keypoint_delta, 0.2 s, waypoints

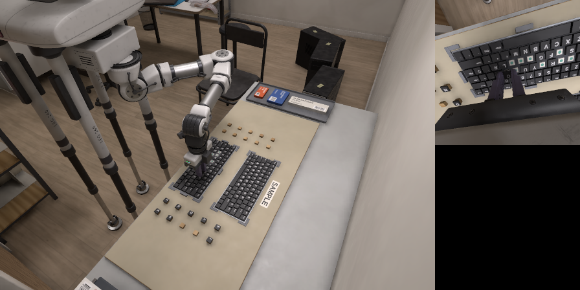R -100 770 631, 0 100 0, 52 0 86, 17. Base. Camera 807, -4 71 70, 100 5 0

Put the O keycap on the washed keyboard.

R500505500503500504497500496
